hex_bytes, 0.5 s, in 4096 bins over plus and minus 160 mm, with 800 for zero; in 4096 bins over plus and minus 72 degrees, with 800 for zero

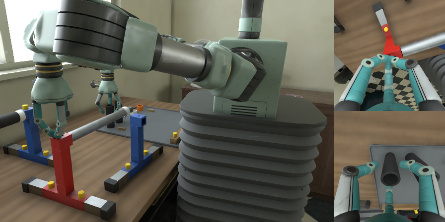R -272 385 1156, 0 100 0, 79 0 61, 53, tips 0 -35 146, 30 17 146, -30 17 146. L -280 264 597, -1 100 0, 23 0 97, 0, tips 0 5 145, 6 -3 145, -3 -4 145. Base. Camera 1280, 1 32 95, 100 -2 0

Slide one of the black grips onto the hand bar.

7FD809804800800800B298008627FA7BB7E17FA8507D37FB800800800800800800A82800800800800800800800800800800800800
